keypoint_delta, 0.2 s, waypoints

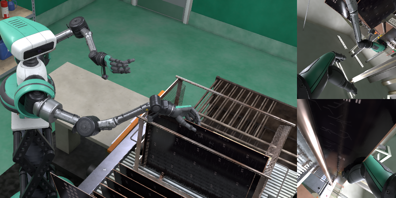R 332 1192 1319, 73 41 -55, 54 14 83, 0, tips 16 34 123, 21 49 124, 5 48 124, -12 46 121, -27 50 109. L 18 1042 1555, 95 -30 -12, 16 13 98, 96, tips 15 12 123, 21 -106 124, 4 -106 125, -13 -107 122, -28 -104 102. Camera 1606, 6 62 78, 99 -10 0

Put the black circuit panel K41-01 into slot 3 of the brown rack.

R499501501498497494503499501t500498500i500504500m500504500r500504500l500505500 L500501500499498500499498500t500499500
